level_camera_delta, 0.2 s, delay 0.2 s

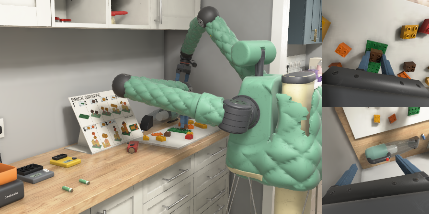R 134 317 2628, -17 98 -6, -52 -14 -84, 110. L 138 520 2293, 0 100 0, -55 0 -83, 30. Camera 576, 0 18 98, 100 0 0

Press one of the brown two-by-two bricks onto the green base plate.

R500500500500500500500 L501502501500500500492
